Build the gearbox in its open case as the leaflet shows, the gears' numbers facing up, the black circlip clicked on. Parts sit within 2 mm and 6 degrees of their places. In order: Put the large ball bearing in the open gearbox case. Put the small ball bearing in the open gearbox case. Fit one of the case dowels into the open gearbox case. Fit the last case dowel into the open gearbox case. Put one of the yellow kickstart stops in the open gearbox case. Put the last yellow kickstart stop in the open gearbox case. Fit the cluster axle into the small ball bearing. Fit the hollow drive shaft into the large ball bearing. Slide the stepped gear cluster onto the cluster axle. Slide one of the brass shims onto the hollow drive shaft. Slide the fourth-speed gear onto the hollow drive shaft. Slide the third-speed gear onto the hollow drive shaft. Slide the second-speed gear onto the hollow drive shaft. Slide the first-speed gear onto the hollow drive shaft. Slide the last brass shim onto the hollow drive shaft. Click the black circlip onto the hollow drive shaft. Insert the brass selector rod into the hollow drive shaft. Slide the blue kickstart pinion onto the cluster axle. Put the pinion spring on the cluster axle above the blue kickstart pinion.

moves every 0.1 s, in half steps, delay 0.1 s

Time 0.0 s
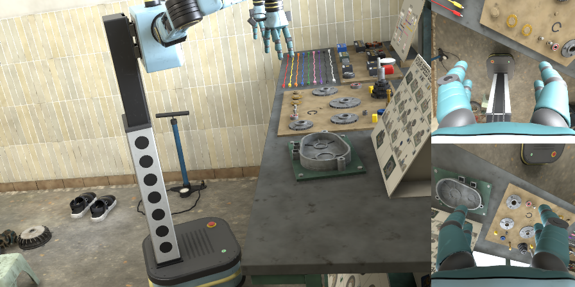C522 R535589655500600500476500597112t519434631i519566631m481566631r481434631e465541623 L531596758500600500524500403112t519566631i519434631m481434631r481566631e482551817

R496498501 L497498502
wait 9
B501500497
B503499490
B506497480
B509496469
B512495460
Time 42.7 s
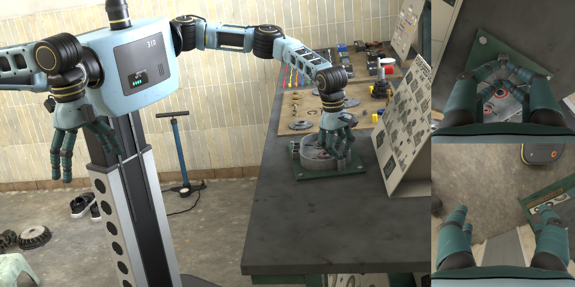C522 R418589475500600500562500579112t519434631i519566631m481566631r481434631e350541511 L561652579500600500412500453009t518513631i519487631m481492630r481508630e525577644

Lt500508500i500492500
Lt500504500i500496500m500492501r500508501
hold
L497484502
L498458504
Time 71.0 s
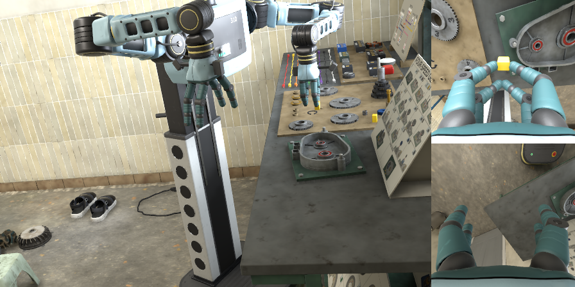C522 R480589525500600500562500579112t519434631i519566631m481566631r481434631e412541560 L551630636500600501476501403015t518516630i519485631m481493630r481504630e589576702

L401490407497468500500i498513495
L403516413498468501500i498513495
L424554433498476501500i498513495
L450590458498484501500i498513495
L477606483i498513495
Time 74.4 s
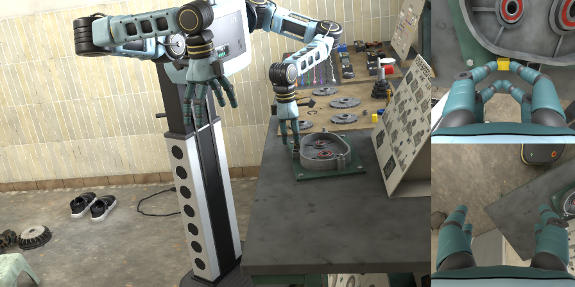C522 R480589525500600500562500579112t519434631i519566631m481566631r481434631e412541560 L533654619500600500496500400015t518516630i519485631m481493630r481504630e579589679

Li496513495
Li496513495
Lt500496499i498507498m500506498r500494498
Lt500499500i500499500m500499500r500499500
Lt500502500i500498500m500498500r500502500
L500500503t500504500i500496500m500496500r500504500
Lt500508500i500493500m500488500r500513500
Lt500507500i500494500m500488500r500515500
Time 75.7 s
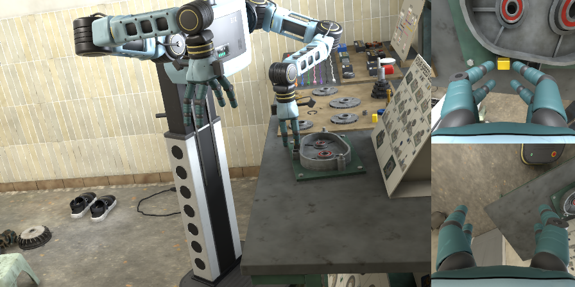C522 R480589525500600500562500579112t519434631i519566631m481566631r481434631e412541560 L533652619500600500496500400028t518522631i519478631m481479631r481521631e579588680

L535420523500506500500
L563430540500510500500
L588458553500514500500
L604486564500516500500
L613502570500518500500
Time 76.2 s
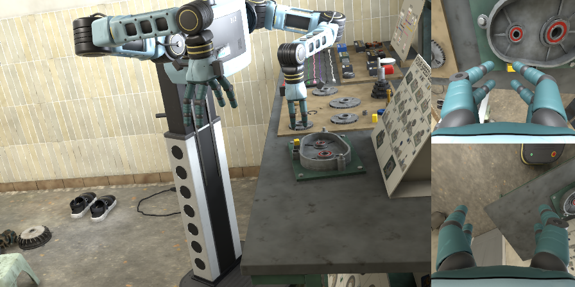C522 R480589525500600500562500579112t519434631i519566631m481566631r481434631e412541560 L546641626500600499489499401028t518522631i519478631m481478631r481522631e586581692

L616508570502518499500
L616510570502518499500
L616512570502518499500
L616512570502518499500
L617512572500518500500
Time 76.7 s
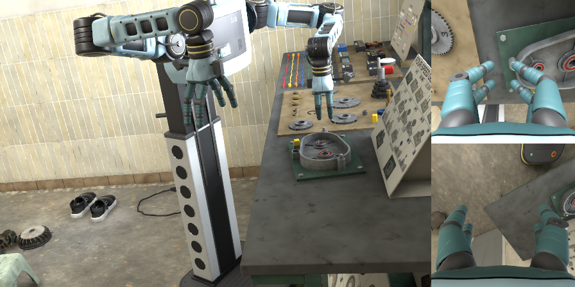C522 R480589525500600500562500579112t519434631i519566631m481566631r481434631e412541560 L570643640500600500477500403028t518522631i519478631m481478631r481522631e588577714

L617512572500518500500
L617512572500518500500
L616512570502520499500
L612514568500518497500
L609520568500518497500
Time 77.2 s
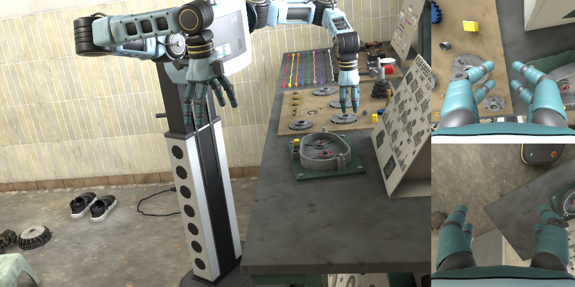C522 R480589525500600500562500579112t519434631i519566631m481566631r481434631e412541560 L594646654499600500464500407028t518522631i519478631m481478631r481522631e585574729

L594530557500514497500
L567540542500510497500e498500507
L539538525
L517524512499504498500
hold
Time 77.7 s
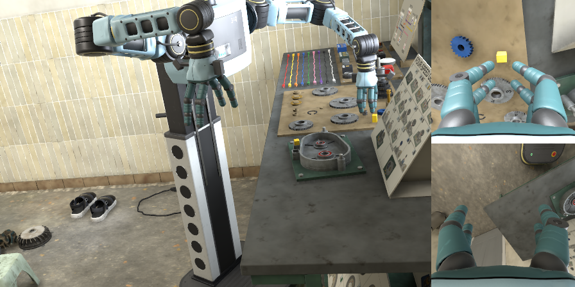C522 R480589525500600500562500579112t519434631i519566631m481566631r481434631e412541560 L608652662500600500457500410028t518522631i519478631m481478631r481522631e584574732

hold
hold
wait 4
L497500500
hold
hold
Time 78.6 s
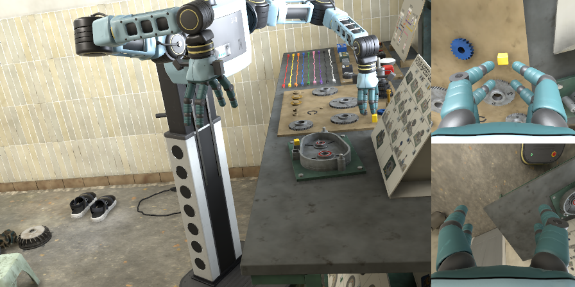C522 R480589525500600500562500579112t519434631i519566631m481566631r481434631e412541560 L608653662500600499457500410028t518522631i519478631m481478631r481522631e584574732

hold
L500510503500492500500
L500522503500488500500
L500528503500488500500
L498528501
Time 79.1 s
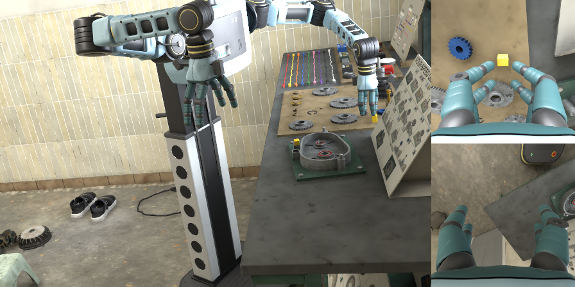C522 R480589525500600500562500579112t519434631i519566631m481566631r481434631e412541560 L608656662500600500461500408028t518522631i519478631m481478631r481522631e584575731

L498522501
L498514501
hold
hold
hold
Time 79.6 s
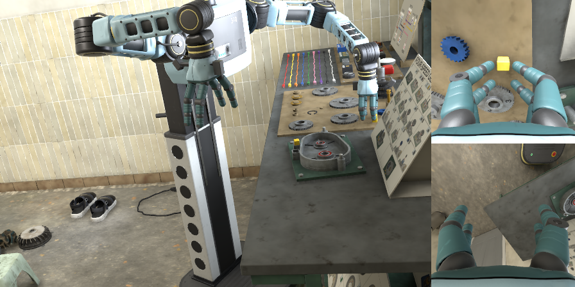C522 R480589525500600500562500579112t519434631i519566631m481566631r481434631e412541560 L608659662500600500462500407028t518522631i519478631m481478631r481522631e585576730

L498500501t500496500i500506500m500505500r500495500
hold
Lt500496500i500506500r500495500
Lt500496500i500506500m500505500r500495500
Lt500496500i500506500m500505500r500495500
Lt500501500i500501499r500495500
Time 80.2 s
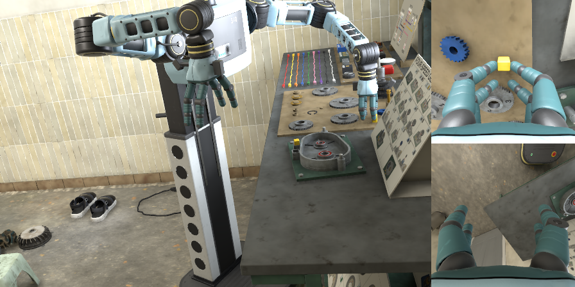C522 R480589525500600500562500579112t519434631i519566631m481566631r481434631e412541560 L607659662500600500462500407017t518517631i519484632m481485631r481515631e585576730

Li500500499m500505500r500495500
Lm500505500r500495500
Lr500495500
Lm500505500r500495500
Lm500505500r500495500
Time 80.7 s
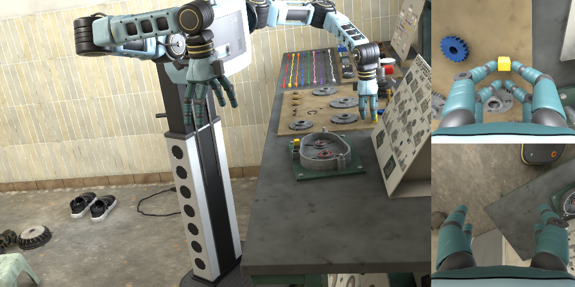C522 R480589525500600500562500579112t519434631i519566631m481566631r481434631e412541560 L608659662500600500462500407019t518519631i519484631m481491631r481508631e585576730

hold
Lt500496499i500506498m500504498r500495497
Lt500493498i500511496m500509495r500490495
L497498500500502500500t500490497i500515495m500513493r500487493
L486492491500516500500m500512494
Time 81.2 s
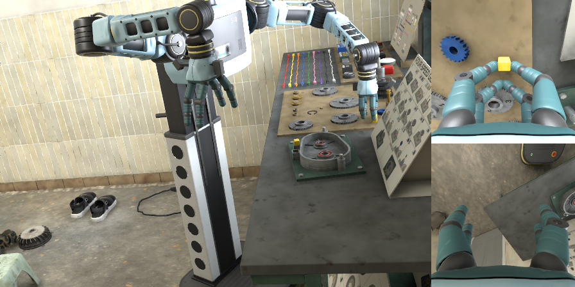C522 R480589525500600500562500579112t519434631i519566631m481566631r481434631e412541560 L607659662500600500462500407015t518517631i519486631m481494631r481505631e585576730

L470486477500534500500i500513495
L452478464500554500500t500492497
L441470452500570500500
L432466444500578500500
L428466442500582500500
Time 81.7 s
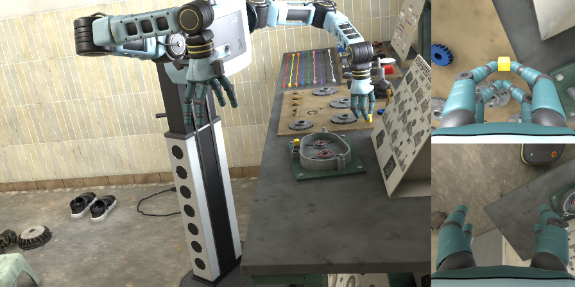C522 R480589525500600500562500579112t519434631i519566631m481566631r481434631e412541560 L599654654500600500431500428015t518517630i519486631m481494630r481505631e586576726

L428466442500584500500
L428464442500584500500
L426464443500584500500e512492446
L426464443500584500500e511490442
L426466443500584500500e510488440
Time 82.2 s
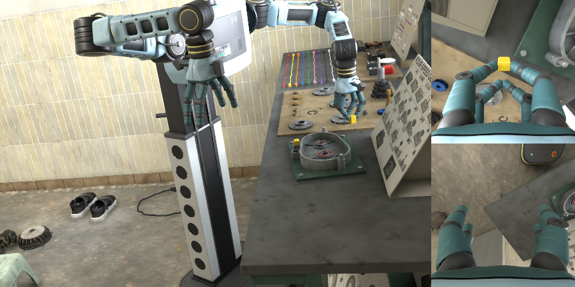C522 R480589525500600500562500579112t519434631i519566631m481566631r481434631e412541560 L584647642501600500402501479015t518517630i519486631m481494630r481505631e588575716

L426466443501584502500
L428466442501584502500
L428464442498584501500
L426464443498584501500
L428464444498584501500
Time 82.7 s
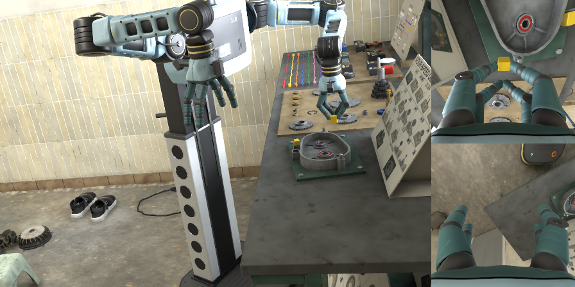C522 R480589525500600500562500579112t519434631i519566631m481566631r481434631e412541560 L569640629500600500408500539015t518517630i519486631m481494630r481505631e589573702

L429464443500584500500
L426466443500584500500
L428466442500584500500
L426466443498584501500
L428466444500584503500
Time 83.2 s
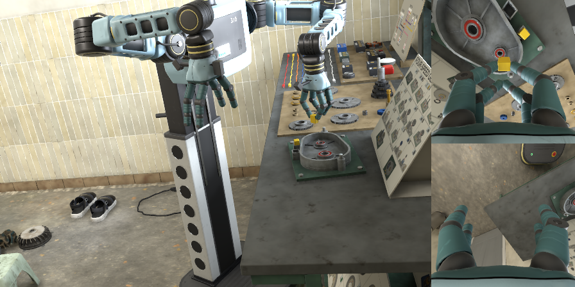C522 R480589525500600500562500579112t519434631i519566631m481566631r481434631e412541560 L554633617501600500446500584015t518517630i519486631m481494630r481505631e586570686

L428472444498584501500
L430496445500582500500
L437528450500574500500
L455568467498554501500
L474596482498530501500
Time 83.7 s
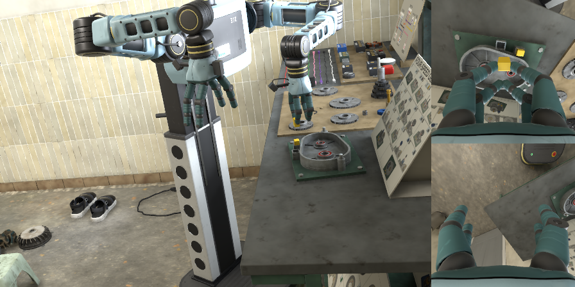C522 R480589525500600500562500579112t519434631i519566631m481566631r481434631e412541560 L540635606500600501498499600015t518517630i519486631m481494630r481505631e579571671

L489598496
L498582501
L501554504497500500500
hold
hold
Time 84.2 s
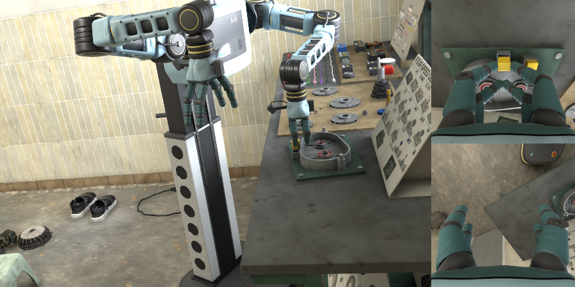C522 R480589525500600500562500579112t519434631i519566631m481566631r481434631e412541560 L539650605500600500504500600015t518517630i519486631m481494630r481505631e577578669

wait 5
L501498504
hold
hold
hold
L501502502
L500506500
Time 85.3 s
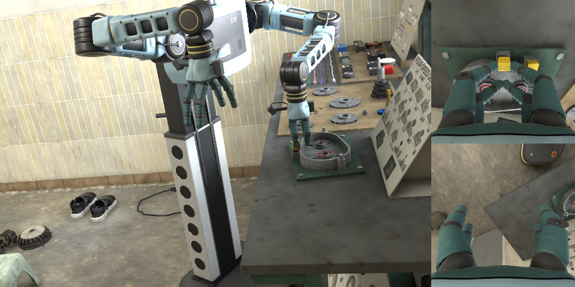C522 R480589525500600500562500579112t519434631i519566631m481566631r481434631e412541560 L539650605500600500503500600015t518517630i519486631m481494630r481505631e577578670

L500510500
L501512502
L501514502
L500514503
L500514503
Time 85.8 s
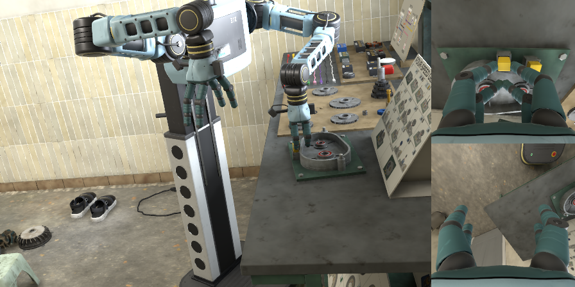C522 R480589525500600500562500579112t519434631i519566631m481566631r481434631e412541560 L540653605500600500503500600015t518517630i519486631m481494630r481505631e576579669

L500514503
hold
hold
hold
hold
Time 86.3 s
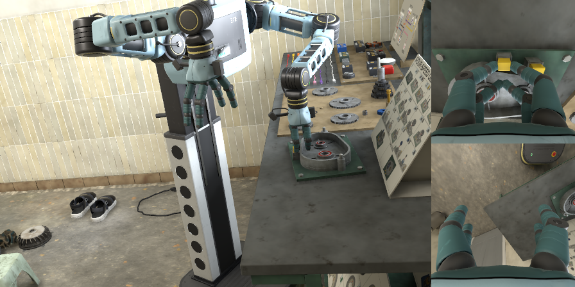C522 R480589525500600500562500579112t519434631i519566631m481566631r481434631e412541560 L540655605500600500503500600015t518517630i519486631m481494630r481505631e576580669

Lt500496499i500507497m500506497r500494497
Lt501500500i500501500m500501500r500501500
L500500503t500502500i500498500m500498500r500502500
Lt500504500i500496500m500496500r500504500
Lt500510500i500491500m500485500r500514500
Lt500509500m500485500r500516500
Lt500503500
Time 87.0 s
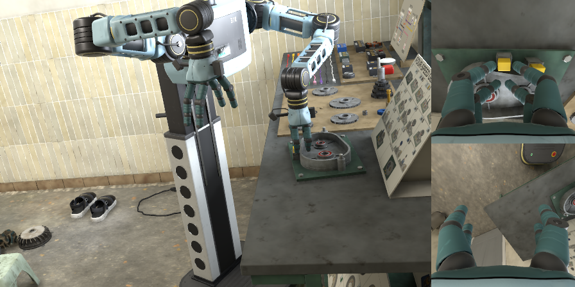C522 R480589525500600500562500579112t519434631i519566631m481566631r481434631e412541560 L540655605500600500503500600032t519526631i519478631m481482631r481517631e576580669

Lt500497500i500498500m500494500
L500484503
L501456504
L510428520500492500500
L525412543500482500500
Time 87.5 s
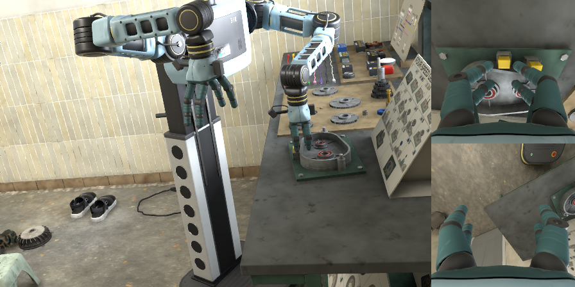C522 R480589525500600500562500579112t519434631i519566631m481566631r481434631e412541560 L540649605500600500503500600031t519523631i519476631m481477631r481524631e577578670

L546418573500468500500
L562440598500458500500
L573464616501450502500
L576478623503446500500
L578484626503444500500
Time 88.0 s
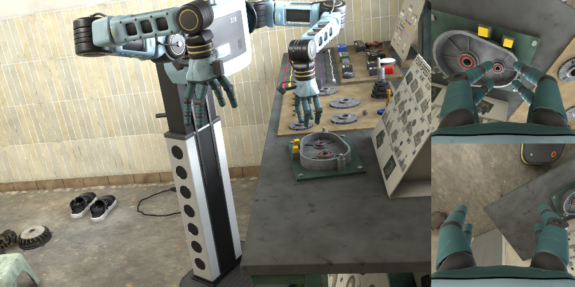C522 R480589525500600500562500579112t519434631i519566631m481566631r481434631e412541560 L552638623500600499474501597031t519523631i519476631m481477631r481524631e588571691

L577486627503444500500
L578486629503444500500
L578486629503444500500
L578486629503444500500
L578486629503444500500
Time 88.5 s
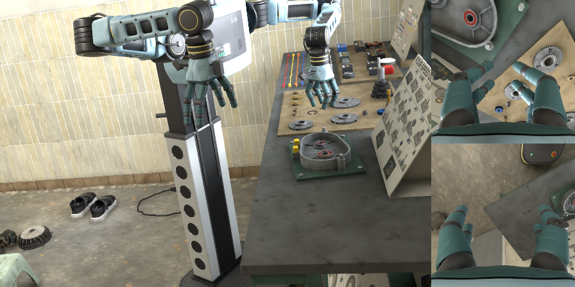C522 R480589525500600500562500579112t519434631i519566631m481566631r481434631e412541560 L568635649500600499439501579031t519523631i519476631m481477631r481524631e588569723

L578486629503444500500
L580486628502444499500
L580486628502444499500
L577486627502444499500
L577486627503444500500
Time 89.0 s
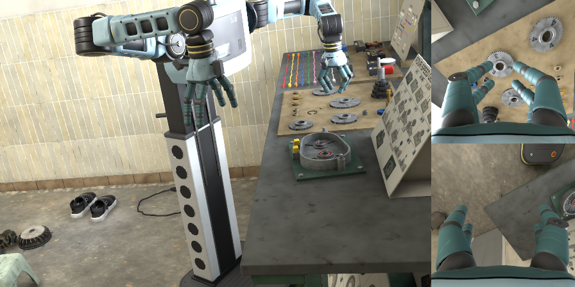C522 R480589525500600500562500579112t519434631i519566631m481566631r481434631e412541560 L585632674500600499413500550031t519523631i519476631m481477631r481524631e575565750

L580486628503444500500
L580488628503444500500
L580486628502444499500e434494555
L578486629502444499500e441498545
L578486629502444499500e449500536
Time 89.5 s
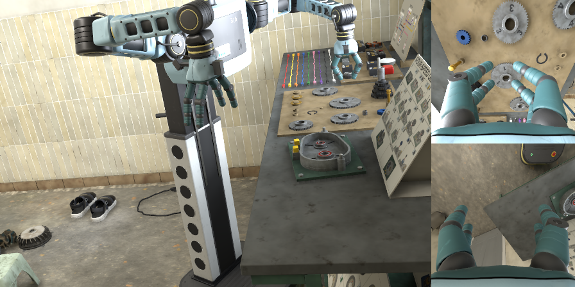C522 R480589525500600500562500579112t519434631i519566631m481566631r481434631e412541560 L601629700500600499401500513031t519523631i519476631m481477631r481524631e560563764

L577486627502444499500e462498526
L577486627502444499500e472498519
L577486627502444499500e481500512
L577486627502444499500e491500504
L578486629502444499500e502500499
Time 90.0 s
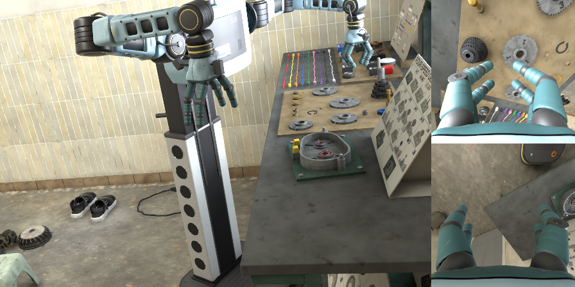C522 R480589525500600500562500579112t519434631i519566631m481566631r481434631e412541560 L617626725499600499404499474031t519523631i519476631m481477631r481524631e554563767

L578486629502444499500e512500493
L577484627502444499500e523500487
L578484626503444498500e533502480
L577492625503446498500
L575506622503446498500
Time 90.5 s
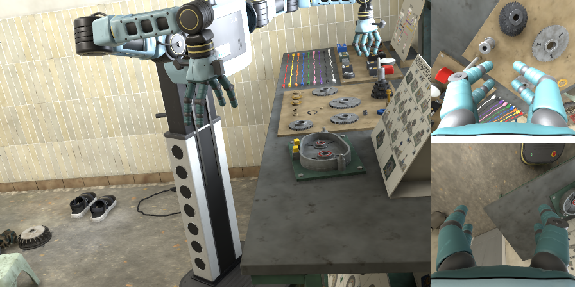C522 R480589525500600500562500579112t519434631i519566631m481566631r481434631e412541560 L634623751499600499421499439031t519523631i519476631m481477631r481524631e559563764

L560524602503454498500
L542542571503468498500
L521544541503482498500
hold
hold
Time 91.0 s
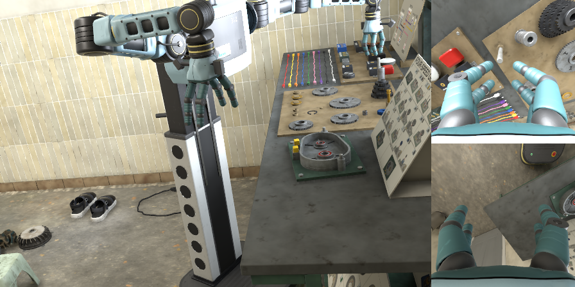C522 R480589525500600500562500579112t519434631i519566631m481566631r481434631e412541560 L643630765499600499436499423031t519523631i519476631m481477631r481524631e567564758

hold
L498500501
hold
L498500501t500497500i500504500m500503500r500496500
L498504504i500506499m500505499r500495499
L499508508i500503500m500503500r500497500
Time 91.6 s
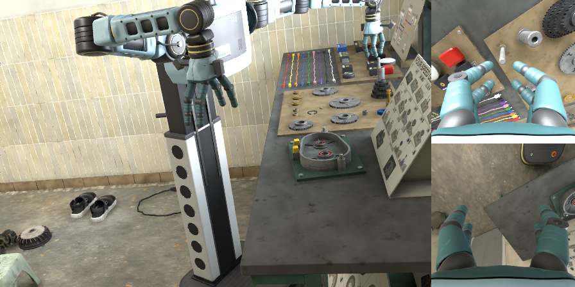C522 R480589525500600500562500579112t519434631i519566631m481566631r481434631e412541560 L643631765500600500436500423028t519522631i519478631m481478631r481522631e567564758

L498514507t500498500i500505499m500504499r500496499
L498518504t500501500i500501500m500499500r500501500
L497522502t500500501i500499500m500499500r500500501
L498522501m500499501r500501501
L498518501t500499500
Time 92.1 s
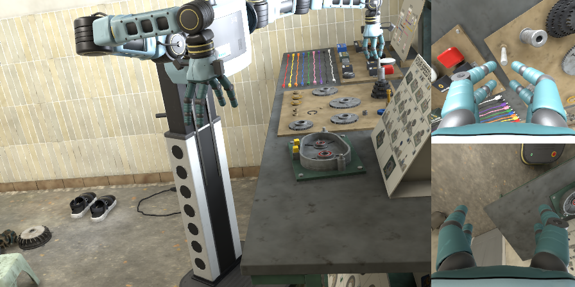C522 R480589525500600500562500579112t519434631i519566631m481566631r481434631e412541560 L643634766500600500436500423023t519521631i519481631m481480630r481520631e568565757

L498512501
hold
L497502500
hold
hold
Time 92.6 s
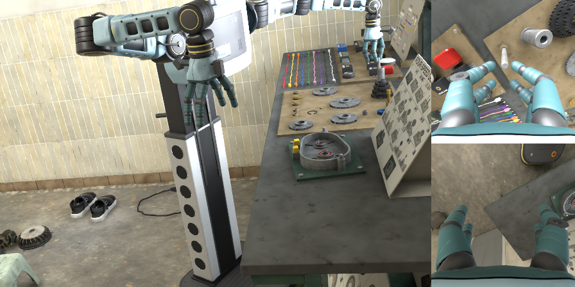C522 R480589525500600500562500579112t519434631i519566631m481566631r481434631e412541560 L643637766500600500436500423023t519520631i519480631m481480631r481520631e568565757

hold
hold
hold
L496498498
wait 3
Lt500495500i500505500m500505500r500494500
hold
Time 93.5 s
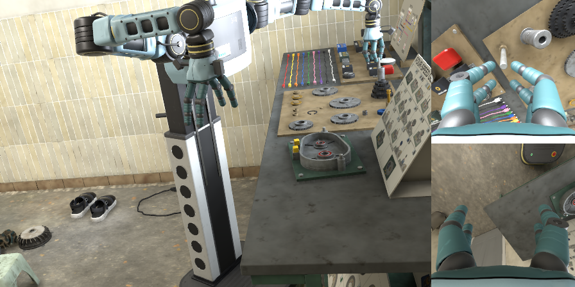C522 R480589525500600500562500579112t519434631i519566631m481566631r481434631e412541560 L643637766500600500436500423023t519520631i519480631m481480631r481520631e568565757

Lt500495500m500506500r500494500
Lt500495500i500505500m500506500r500494500
Lt500495500i500505500m500506500r500494500
Lt500495500i500505500m500506500r500494500
Lt499500500i500499500m500506500r500494500
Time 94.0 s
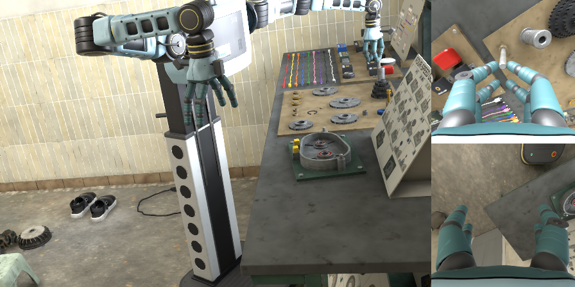C522 R480589525500600500562500579112t519434631i519566631m481566631r481434631e412541560 L643637766500600500436500423009t519512631i519487631m481489631r481511631e568565757

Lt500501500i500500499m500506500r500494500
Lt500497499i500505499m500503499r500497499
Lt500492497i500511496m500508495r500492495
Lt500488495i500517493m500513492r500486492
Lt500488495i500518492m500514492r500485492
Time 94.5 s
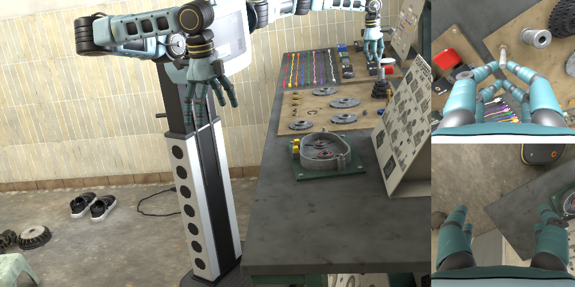C522 R480589525500600500562500579112t519434631i519566631m481566631r481434631e412541560 L643637766500600500436500423007t519511631i519487631m481494630r481506631e568565757

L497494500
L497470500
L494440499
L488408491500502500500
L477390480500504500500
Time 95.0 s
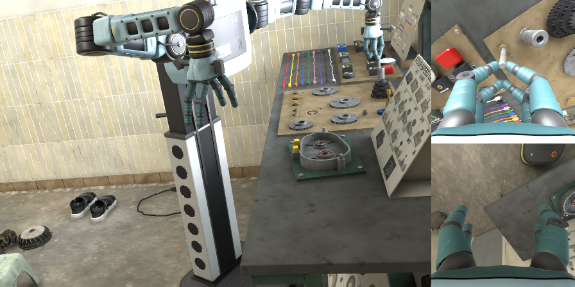C522 R480589525500600500562500579112t519434631i519566631m481566631r481434631e412541560 L643631766500600500436500423000t519505629i519494629m481494630r481505630e566564759

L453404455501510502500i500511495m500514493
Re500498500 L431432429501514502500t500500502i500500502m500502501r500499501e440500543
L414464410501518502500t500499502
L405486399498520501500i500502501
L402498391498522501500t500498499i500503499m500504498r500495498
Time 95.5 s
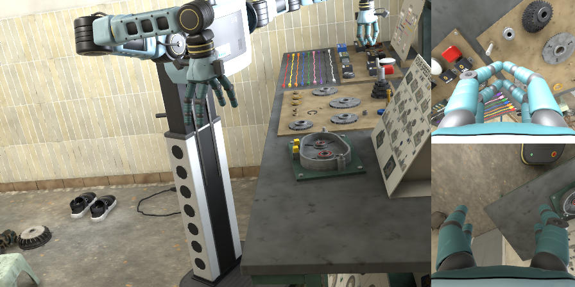C522 R480589525500600500562500579112t519434631i519566631m481566631r481434631e412541560 L632616754501600501430502429000t519506631i519492631m481493632r481507632e554563767

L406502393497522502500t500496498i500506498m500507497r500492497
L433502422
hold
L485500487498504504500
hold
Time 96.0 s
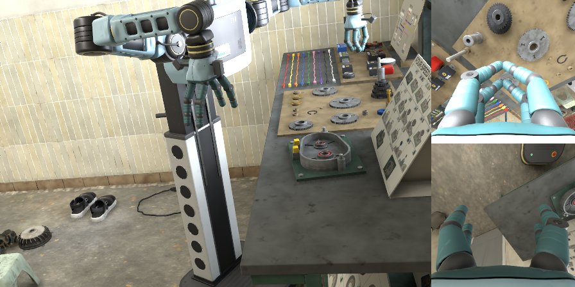C522 R480589525500600500562500579112t519434631i519566631m481566631r481434631e412541560 L618616737501600501423501437000t519506631i519493631m481494631r481506632e549563770

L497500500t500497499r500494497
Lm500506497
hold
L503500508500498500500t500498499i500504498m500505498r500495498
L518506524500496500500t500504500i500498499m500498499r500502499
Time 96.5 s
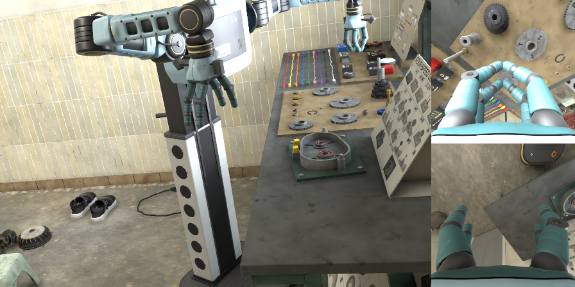C522 R480589525500600500562500579112t519434631i519566631m481566631r481434631e412541560 L618616737500600500422500437000t519506631i519493631m481494631r481506632e549563770

L537512545499492498500t500511500i500490500m500489500r500511500
L557518565499486498500t500514500i500487500m500486500r500515500
L572522581499482498500m500488500
L579524591502482499500
L580528592502482499500r500502499
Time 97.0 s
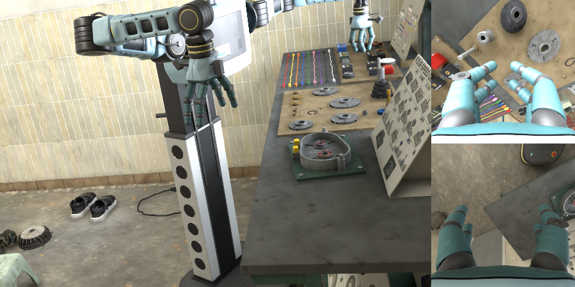C522 R480589525500600500562500579112t519434631i519566631m481566631r481434631e412541560 L630620750499600499428499430023t519520631i519481631m481480631r481520632e555563767

L578536589503482498500m500499500
L567542578502484496500t500499500m500501500
L548546559502488496500m500501500
L528542537
L512528519503496498500
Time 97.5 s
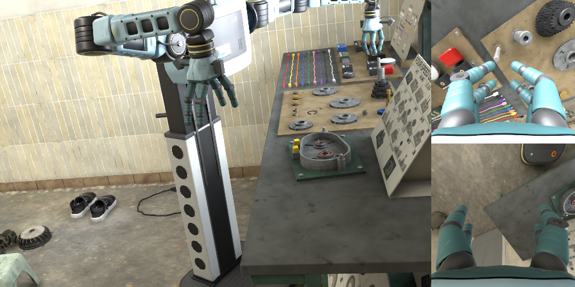C522 R480589525500600500562500579112t519434631i519566631m481566631r481434631e412541560 L643629764499600499436498424024t519520631i519480631m481480631r481520631e567564758

hold
L500502503
hold
hold
L498512501
L498524501
